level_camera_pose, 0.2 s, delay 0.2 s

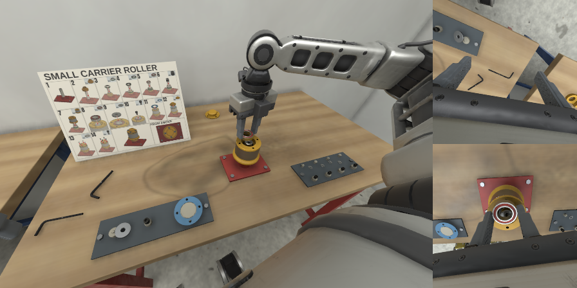R 92 276 334, 0 100 0, 90 0 45, 41. L -355 235 35, 0 100 0, -89 0 -45, 110. Base. Camera 418, 0 70 71, 100 0 0
R523569334500600500590500545041 L411559259500600500411500455110 B500500500

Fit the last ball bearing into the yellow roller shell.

R525573330500600500590500544031
